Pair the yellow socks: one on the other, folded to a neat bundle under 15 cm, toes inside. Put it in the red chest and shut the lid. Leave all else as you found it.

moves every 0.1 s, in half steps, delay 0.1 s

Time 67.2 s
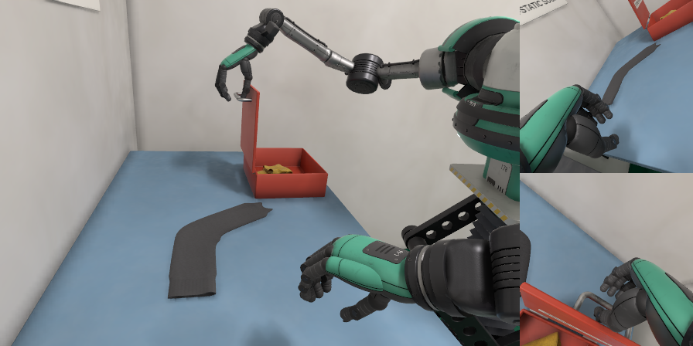C522 R488537486509600502402509482025t515527624i521567625m504567625r488568622l472570609e581518512 L531573336477594525563534430026t515474625i521433625m504433625r487433622l472431609e638531288

R525506504
hold
hold
hold
hold
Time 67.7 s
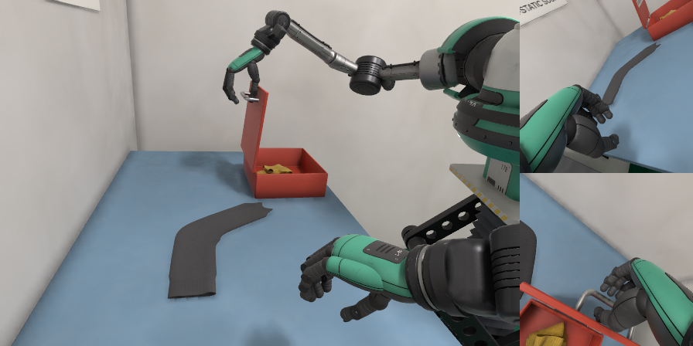C522 R492538487511599502402511482025t515527624i521567625m504567625r488568622l472570609e585519515 L531573336477594525563534430026t515474625i521433625m504433625r487433622l472431609e638531288

hold
R499498498
hold
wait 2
R506500501498500501500t500505500i500495500m500495500r500495500l500495500
R510500503
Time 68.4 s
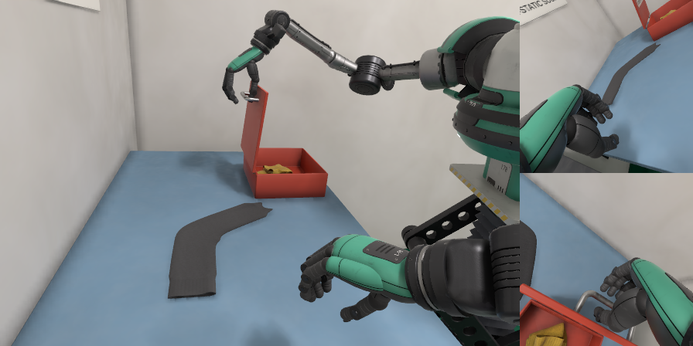C522 R492538487511599502402511482025t515527624i521567625m504567625r488568622l472570609e584519515 L531573336477594525563534430026t515474625i521433625m504433625r487433622l472431609e638531288

R512500503t500505500i500495500m500495500r500494500l500495500
R510500503t500504500i500495500m500495500r500494500l500495500
R508500501t500503500i500495500m500495500r500494500l500495500
R508500501t500503500i500495500m500495500r500494500l501495500
R511500502t500504500i500495500m500495500r500494500l501495500
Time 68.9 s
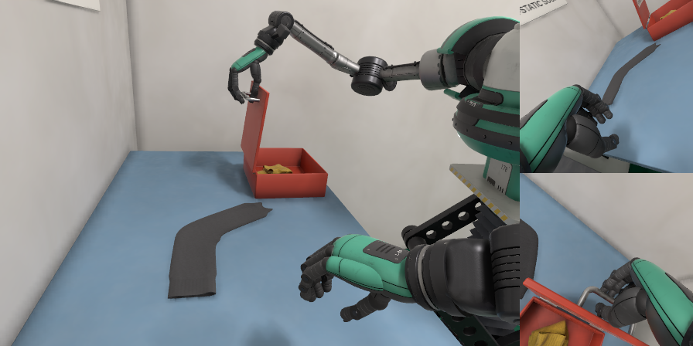C522 R494538487510599501402510482010t515534624i521558625m504559625r488558622l472561609e587520516 L531573336477594525563534430026t515474625i521433625m504433625r487433622l472431609e638531288

R515500504i500495500m500495500r500494500l500495500
R531498505500500503500t499504500i500494500m500495500l500495500
R549500509t499504500m500496500l500495500
R569506513500500503500t500504500l500497500
R585514517500500503500t500503499i500497499m500499499r500495499l500499500e584496550
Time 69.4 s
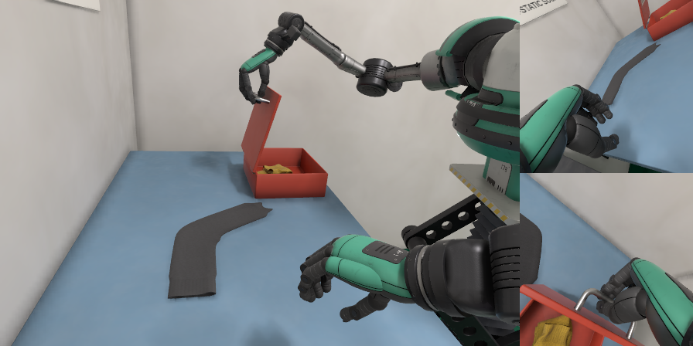C522 R502538488508600501402509482000t515537625i521552626m504552626r488552622l472554609e592521520 L531573336477594525563534430026t515474625i521433625m504433625r487433622l472431609e638531288

R595526517500500503500t501508497i500496498m500499499l501499500
R597536518498500504500t501512495i500494497m500498498r500497499
R595544517
R591554515497500502500t501511496l500498499
R584562513500500503500t501510497i499495498m500499500
